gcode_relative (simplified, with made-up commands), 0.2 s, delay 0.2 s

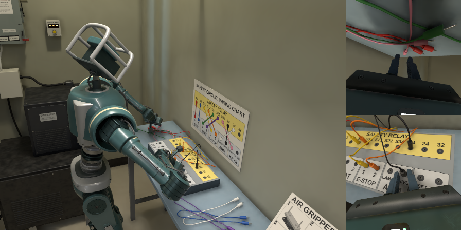R 400 -112 921, 66 31 -69, 42 -91 0, 22. L 484 456 900, 52 53 -67, -71 71 0, 21. Base. Camera -130 -1184 1774, 37 83 -42, 92 -39 3

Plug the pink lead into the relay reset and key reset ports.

T2 G91 G1 X10.9 Y14.9 Z-7.4 A0.5 B-0.1 C0.4 S21.3
